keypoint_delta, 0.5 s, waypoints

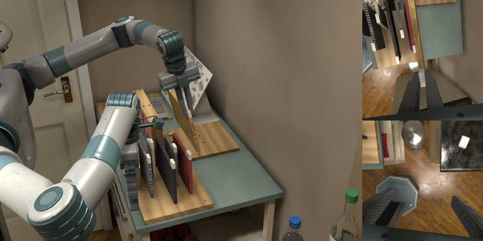R -160 767 943, 0 100 0, 15 0 -99, 128. L -2 735 1306, 19 98 5, 93 -19 31, 12. Base. Camera 1146, -2 51 86, 100 4 0

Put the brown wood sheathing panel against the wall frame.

R500500501500500500500499500 L367475667455509488475498495
